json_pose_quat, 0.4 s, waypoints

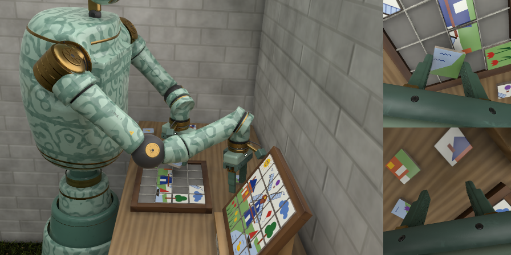R 548 -82 842, 7 -3 -100, -40 -92 0, 60. L 336 20 847, -1 -1 -100, -93 37 0, 47. Base. Camera 547 -1178 1504, -13 91 -40, 99 16 5
{"right": {"position": [0.548, -0.082, 0.842], "rotation": [0.008, 0.979, -0.202, 0.039], "gripper": 0.060}, "left": {"position": [0.336, 0.020, 0.847], "rotation": [0.004, 0.560, -0.829, 0.002], "gripper": 0.047}, "base": [0.000, 0.000, 0.000]}

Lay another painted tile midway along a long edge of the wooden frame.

{"right": {"position": [0.578, -0.107, 0.837], "rotation": [0.022, 0.873, -0.486, 0.045]}, "left": {"position": [0.289, -0.029, 0.842], "rotation": [0.002, 0.299, -0.954, 0.004], "gripper": 0.042}}
